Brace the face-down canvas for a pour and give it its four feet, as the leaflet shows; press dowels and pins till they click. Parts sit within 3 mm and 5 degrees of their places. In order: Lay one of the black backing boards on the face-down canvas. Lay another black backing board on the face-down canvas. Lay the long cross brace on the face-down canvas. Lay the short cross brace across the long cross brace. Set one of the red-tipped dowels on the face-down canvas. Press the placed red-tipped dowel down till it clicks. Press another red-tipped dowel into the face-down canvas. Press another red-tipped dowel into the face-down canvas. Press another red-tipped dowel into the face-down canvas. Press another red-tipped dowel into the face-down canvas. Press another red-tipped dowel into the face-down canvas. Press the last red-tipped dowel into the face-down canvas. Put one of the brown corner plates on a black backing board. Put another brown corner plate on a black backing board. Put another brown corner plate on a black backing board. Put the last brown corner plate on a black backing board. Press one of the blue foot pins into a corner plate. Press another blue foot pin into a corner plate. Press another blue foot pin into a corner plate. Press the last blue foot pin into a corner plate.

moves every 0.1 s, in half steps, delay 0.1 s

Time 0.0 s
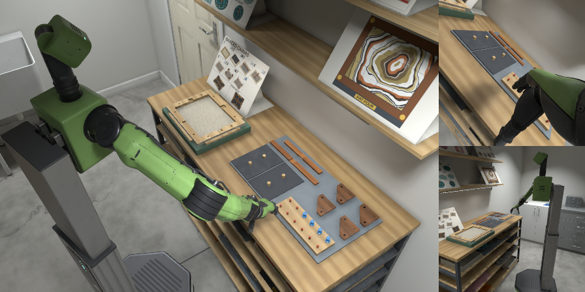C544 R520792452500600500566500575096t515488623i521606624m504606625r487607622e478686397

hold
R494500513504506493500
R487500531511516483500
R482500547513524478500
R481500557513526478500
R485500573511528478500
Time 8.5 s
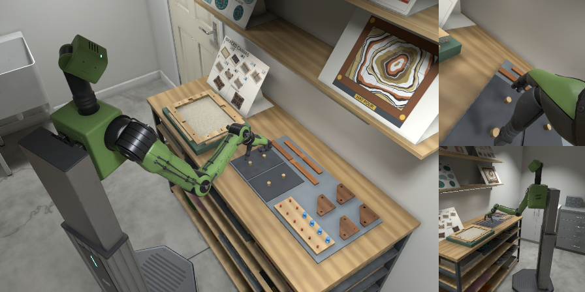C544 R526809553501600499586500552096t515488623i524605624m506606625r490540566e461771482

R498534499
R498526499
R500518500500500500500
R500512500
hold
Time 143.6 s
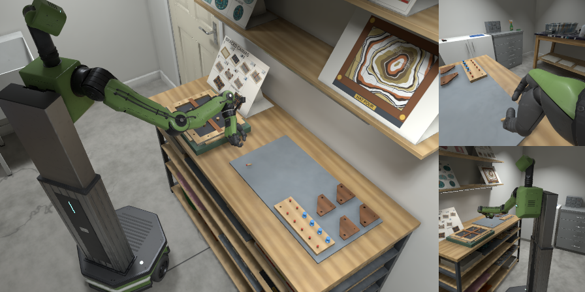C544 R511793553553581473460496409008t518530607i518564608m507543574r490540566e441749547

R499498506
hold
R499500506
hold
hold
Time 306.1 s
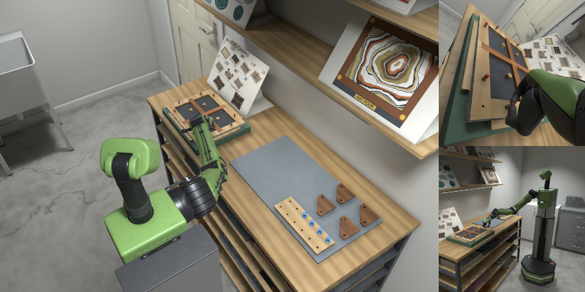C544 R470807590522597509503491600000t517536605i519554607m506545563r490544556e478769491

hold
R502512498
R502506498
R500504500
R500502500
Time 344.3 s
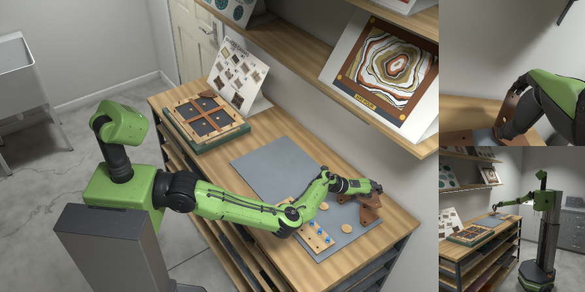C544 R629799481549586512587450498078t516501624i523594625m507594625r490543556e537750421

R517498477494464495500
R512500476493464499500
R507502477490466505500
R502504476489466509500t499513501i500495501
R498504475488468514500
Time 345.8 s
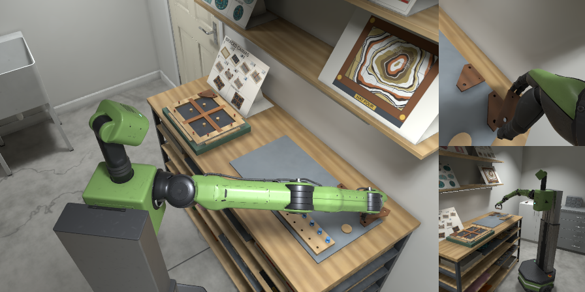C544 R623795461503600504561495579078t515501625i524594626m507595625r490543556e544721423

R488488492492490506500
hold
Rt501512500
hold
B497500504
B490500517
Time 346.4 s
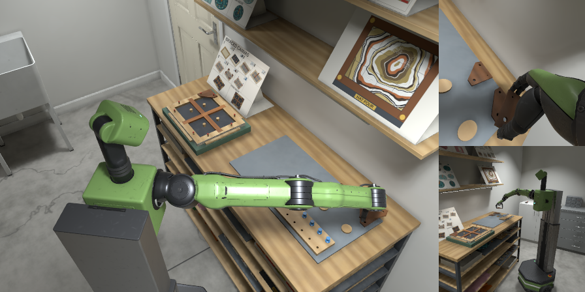C544 R622794459500600500557500582078t515501624i524594626m507594625r490543556e544720424

B480499536
R498496499 B470498556
R496496502 B464497570
B461496577
B460496577
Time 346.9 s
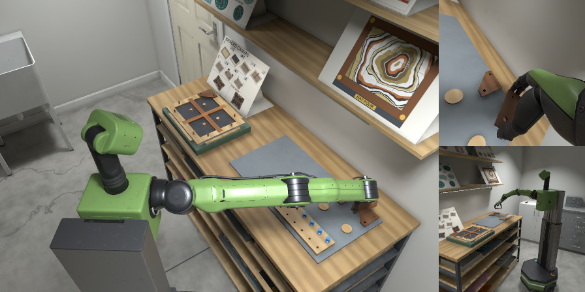C544 R612794475500600500545500589078t515501624i524594626m507594625r490543556e540719430

R500502503 B463496570
R502500499 B469497558
B477497542
R502500499 B488498524
B498498510
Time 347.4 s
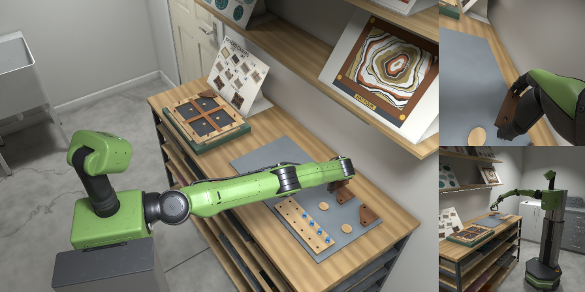C544 R595794497500600500527500596078t515501624i524594626m507594625r490543556e534719438

R503502501 B506498509
B511498519
R497500504 B516498531
B521499541
R496498506 B526499552
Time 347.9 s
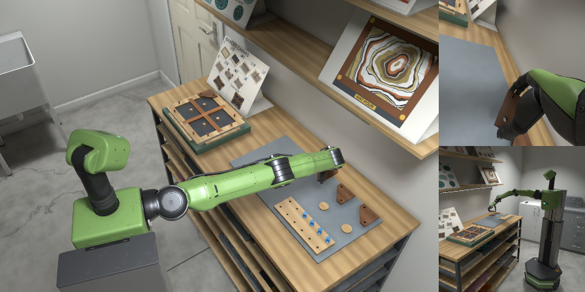C544 R587794512500600501520499598078t515501624i524594626m507594625r490543556e530719449

B531500560
R497500503 B534500569
B537501576
B539501581
R496498501500498500500 B540502584
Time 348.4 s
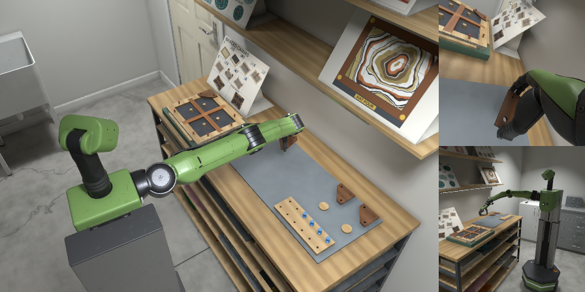C544 R545794570500600500495500600078t515501624i524594626m507594625r490543556e502719499

B540502586
B541503585
B540503583
B538503580
B536503574
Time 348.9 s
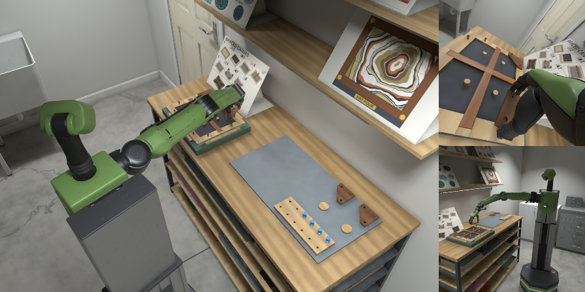C544 R486794618500600500468500595078t515501624i524594626m507594625r490543556e468719534

B533502567
B529502559
B525502551
R504498499 B520501541
B515501529
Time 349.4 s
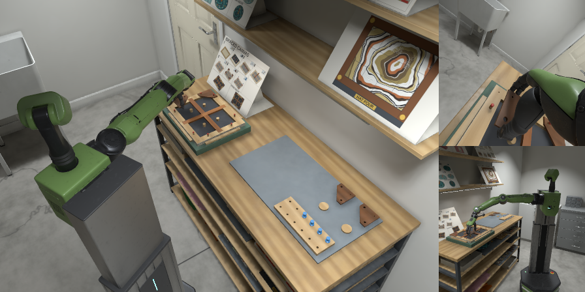C544 R426794644500600500447500585078t515501624i524594626m507594625r490543556e428719559

R505498498 B509501518
R505498498 B504501507
R508498497
hold
R500500500500502500500
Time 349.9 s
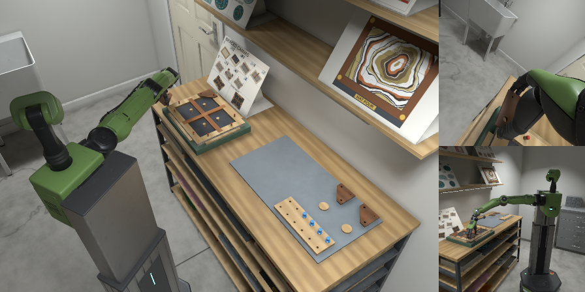C544 R409794649500600500441500581078t515501624i524594626m507594625r490543556e417720564

hold
hold
hold
R501498498
hold
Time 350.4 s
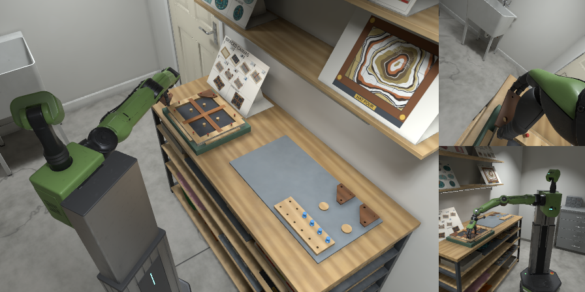C544 R410794649500600500442500582078t515501624i524594626m507594625r490543556e417720564

hold
R533500493496508500500 B500500500
R563504486492516499500
R555520485494514498500
R530532490501508498500
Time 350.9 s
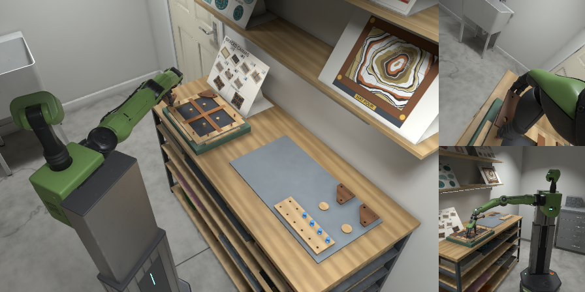C544 R417794647500600497447503585078t515501624i524594626m507594625r490543556e419722563

R510522495
R501508498503500499500
hold
hold
R498502499500502500500
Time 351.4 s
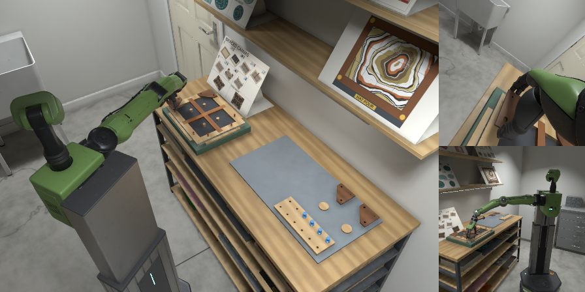C544 R421799646501600498450502587078t515501624i524594626m507594625r490543556e421723562

R498504499499502502500
R499506497
R501506498502500501500
R500506500503500499500
R498506499
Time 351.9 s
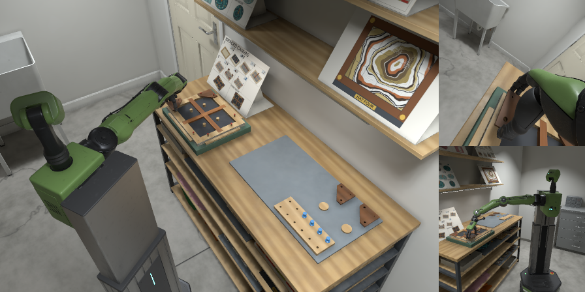C544 R421800646500600498451502587078t515501624i524594626m507594625r490543556e422724562

R498508499503500499500
R500508500
R501506498
hold
hold
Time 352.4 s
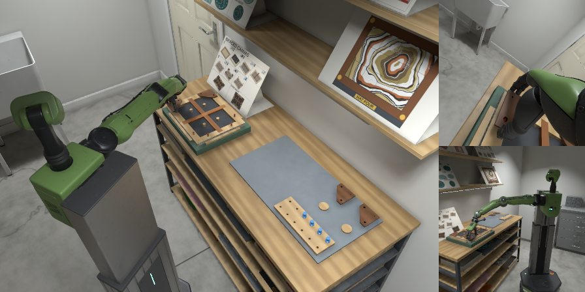C544 R421802646501600500451501587078t515501624i524594626m507594625r490543556e422724561

hold
R500504500503500499500
R500508500
R500508500503500499500
R500508500503500499500
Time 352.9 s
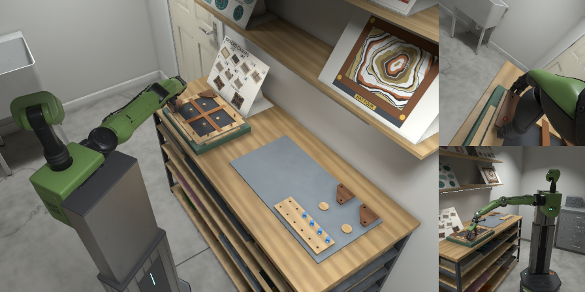C544 R421803646501600501451500587078t515501624i524594626m507594625r490543556e423724561

R498506499503500499500
R498504499
hold
R500500500
hold
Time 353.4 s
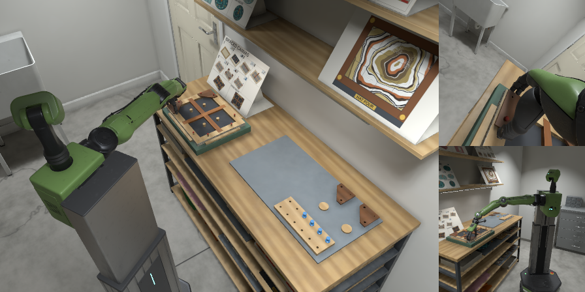C544 R421805646502600503451499587078t516501624i524594626m507594625r490543556e423725561

hold
Rt500506500i500497500m500497500
Rt500499500i500499500m500499500
Rt500499500i500502500m500502500
Rt500498500i500503500m500503500
Rt500497500i500504500m500504500
Rt500494500i500505500m500505500r500499502
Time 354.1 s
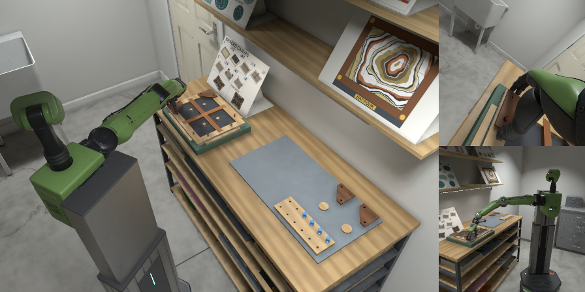C544 R421805646502600503451499587082t515499624i524596626m507596625r490543556e423725561

Ri500503500r500498506
Rm500502500r500497507
Rr500498506
Rr500499504
R500496500r500500503
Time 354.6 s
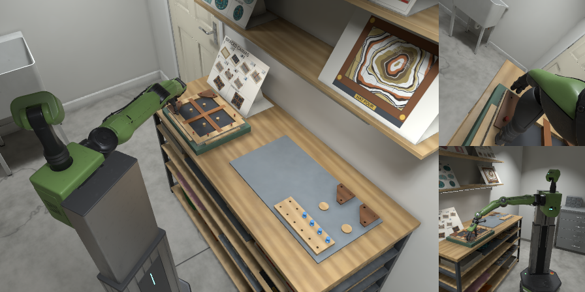C544 R421805646502600503451499587093t515493624i524600626m507601625r490540563e423725561

R500488500497500501500
R500484500495500502500
R500486500
R500492500497500501500
hold
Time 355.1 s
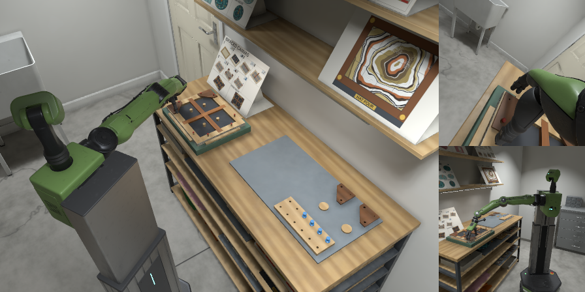C544 R421802646501600500451500587093t515492624i524600626m507601625r490540566e422724561

hold
hold
R500488500497500501500
R499478502497500503500
R489470506498500506500
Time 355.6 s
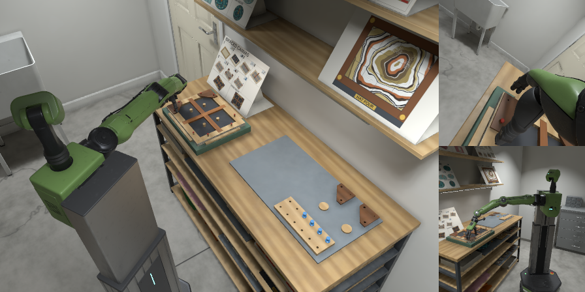C544 R421800646500600499451501587093t515492624i524600626m507601625r490540566e422724562

R476468512499500508500
R453478523509502510500
R433490535520504514500
R426500536527506514500
R425504534528510515500
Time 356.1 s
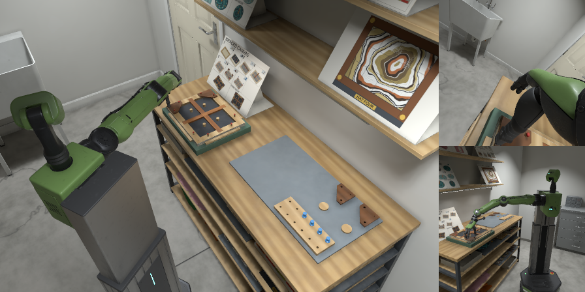C544 R407795654489599510454486588093t515493624i524601626m507601625r490540566e420722562

R423506528531512514500
R423504522532514512500
R423504516530518511500
R422502507528520511500
R419502499524522509500
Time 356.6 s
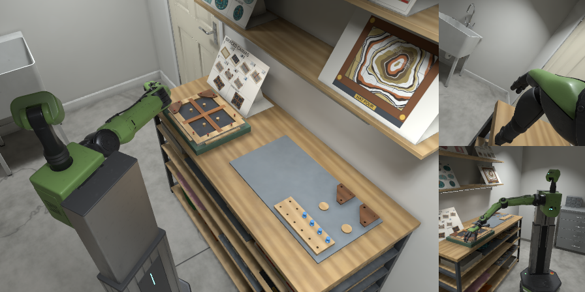C544 R386796660483590539470457585093t515493624i524601626m507601625r490540566e424731560

R415500493521526508500
R410500489515530506500
R405500490507532505500
R401500490497532503500
R402496488487530501500
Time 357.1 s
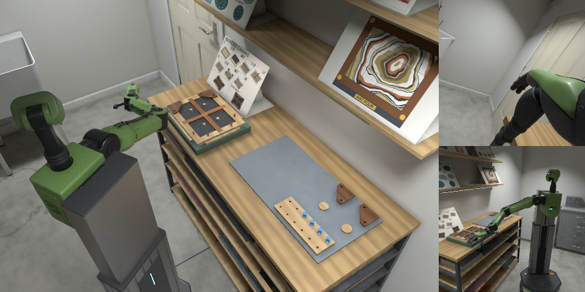C544 R364796658490585552494448585093t515493624i524601626m507601625r490540566e419751556

R411492485478524500500
R423494483473520498500
R432496481470518499500
R438496478468514501500
R442496473468510501500
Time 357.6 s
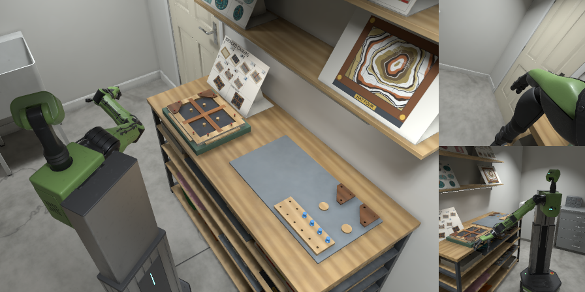C544 R342796653499595531513470594093t515493624i524601626m507601625r490540566e389765557

R445494470468508501500
R448494467466508500500
R453492467468506501500
R472494479481502499500
R492498493494500500500
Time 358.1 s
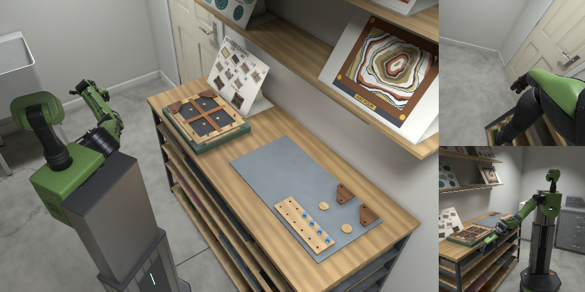C544 R328795644500600501520499598093t515493624i524601626m507601625r490540566e367758559

hold
R500498500
hold
B493500500
R500500500 B480500500
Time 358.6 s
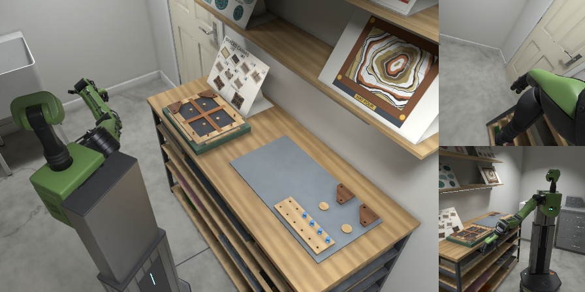C544 R328795644500600500520500598093t515493624i524601626m507601625r490540566e365757559

B466500500
B454500500
B446500500
B441500501
B440500501
